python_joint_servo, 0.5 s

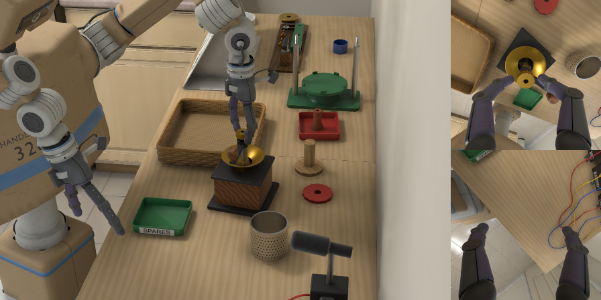R joints 150 22 -120 127 -50 23 -150, 349 -150 200, 27 11 -96, 94 -26 24, 126, tips 0 -74 146, 0 74 147. L joints 136 26 -127 93 -74 38 -67, 420 273 184, 0 -1 -100, 81 -58 1, 41, tips 0 29 146, 0 -28 146. Torso joints 499. Base. Camera 1130 -925 1025, -45 71 -54, 86 52 -3
right.servo_j([2.626, 0.383, -2.098, 2.225, -0.872, 0.404, -2.622])
right.gripper.move(0.126)
right.move_thumb(0.000, -0.074, 0.146)
right.move_index(0.000, 0.074, 0.147)
left.servo_j([2.367, 0.455, -2.210, 1.615, -1.292, 0.666, -1.162])
left.gripper.move(0.041)
left.move_thumb(0.000, 0.029, 0.146)
left.move_index(0.000, -0.028, 0.146)
torso.move(0.499)
base.move(0.000, 0.000, 0.000)

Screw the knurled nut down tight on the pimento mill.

right.servo_j([2.622, 0.382, -2.099, 2.226, -0.871, 0.399, -2.621])
left.servo_j([2.354, 0.459, -2.192, 1.609, -1.312, 0.658, -0.040])
left.move_index(0.000, -0.029, 0.146)
torso.move(0.501)
